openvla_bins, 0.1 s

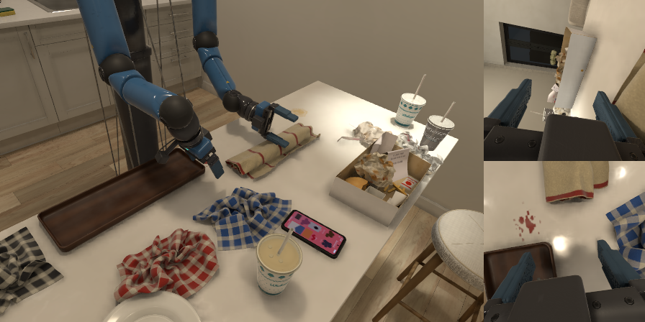R -101 8 888, 21 53 82, 73 48 -49, 94. L 149 -95 999, 80 50 -34, -18 73 66, 93. Base. Camera 1560, 9 -77 -63

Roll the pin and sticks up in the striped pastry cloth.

128 128 128 128 128 128 255 129 130 127 128 128 128 255 128 128 128
